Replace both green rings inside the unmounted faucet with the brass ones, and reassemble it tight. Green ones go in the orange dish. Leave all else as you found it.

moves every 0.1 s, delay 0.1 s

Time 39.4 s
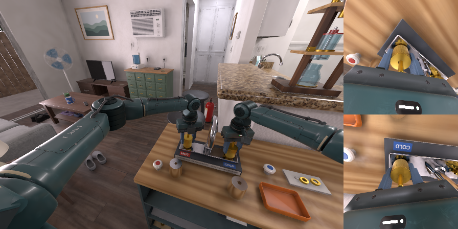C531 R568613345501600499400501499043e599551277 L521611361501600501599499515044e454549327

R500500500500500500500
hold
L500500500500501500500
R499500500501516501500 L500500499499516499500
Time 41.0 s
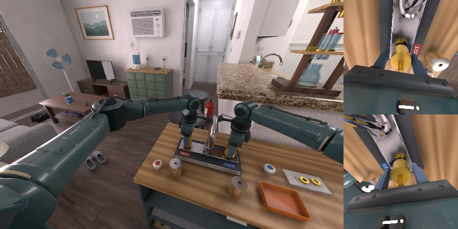C531 R568613345500600500559500581058e599551277 L521611361501600500452501412058e453550326

R500500500499561500500 L500500500500561499500
R500500500500561500500e501500499 L500500500500561499500e499500500
R500500500500561500500 L500500500501562499500
R500500500500561501500 L500499500501561499500
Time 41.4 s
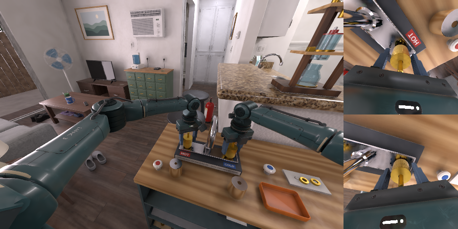C531 R568613345500600500600500506058e599552277 L521612361501600500402501480058e453551326

R500501500499562501460e500499500 L500501500500561500460e501500500
R500500500499546500460 L500500500500546500460
R500499500500522500460 L501499500500523500460
R500499500500506500460 L500500500500506500460
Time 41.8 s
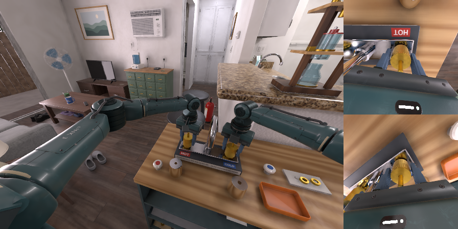C531 R568613345500600500573500432047e599551277 L521611361501600500418501557045e453550327

R500499500500500500490 L500500500500500500490
R499499500501484501490 L500500500500484500490
R499499500501461500490 L500500500500461500490
R499499500501445500500 L500500500500444500500e499499500
